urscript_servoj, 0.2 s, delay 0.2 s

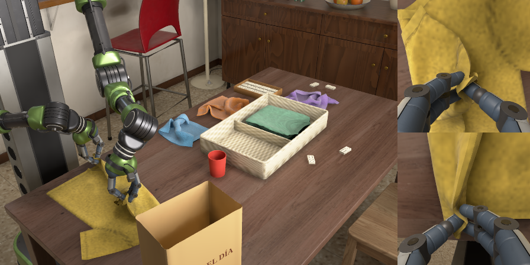R joints -29 -21 122 42 -76 117, 296 -2 54, 1 14 -99, 0 -99 -14, 0, tips 0 -8 146, 12 3 148, -12 3 147. L joints -25 31 66 40 -94 95, 572 -83 79, 0 -1 -100, -39 -92 1, 0, tips 0 7 146, 12 -7 147, -12 -6 147. Torso joints 612. Base. Camera 1406 -639 864, -59 63 -51, 74 67 -4
servoj([-0.5031, -0.3690, 2.1219, 0.7339, -1.3325, 2.0476]) # right
rq_move(255) # right
set_thumb([0.000, -0.008, 0.146]) # right
set_index([0.012, 0.003, 0.148]) # right
set_middle([-0.012, 0.003, 0.147]) # right
servoj([-0.4295, 0.5399, 1.1450, 0.7044, -1.6358, 1.6633]) # left
rq_move(255) # left
set_thumb([0.000, 0.007, 0.146]) # left
set_index([0.012, -0.007, 0.147]) # left
set_middle([-0.012, -0.006, 0.147]) # left
set_torso([0.612])
set_base([0.000, 0.000, 0.0000])

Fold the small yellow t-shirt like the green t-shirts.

servoj([-0.5923, -0.3301, 2.1337, 0.6716, -1.3301, 2.1575]) # right
set_thumb([0.000, 0.024, 0.125]) # right
set_index([0.012, -0.024, 0.131]) # right
set_middle([-0.012, -0.023, 0.132]) # right
servoj([-0.3562, 0.4863, 1.3148, 0.7045, -1.6881, 1.7862]) # left
set_thumb([0.000, -0.025, 0.124]) # left
set_index([0.012, 0.020, 0.132]) # left
set_middle([-0.012, 0.019, 0.132]) # left
